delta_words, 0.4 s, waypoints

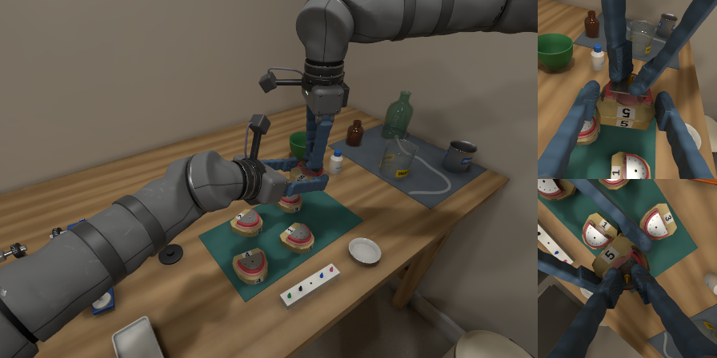R 92 319 472, 1 100 0, -12 0 99, 12. L 76 346 458, 68 39 62, 67 0 -74, 67. Camera 508, 0 62 79, 100 0 0

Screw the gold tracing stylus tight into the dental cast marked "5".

R right 0 ccw 13 L right 0 tipaway 0 close 10
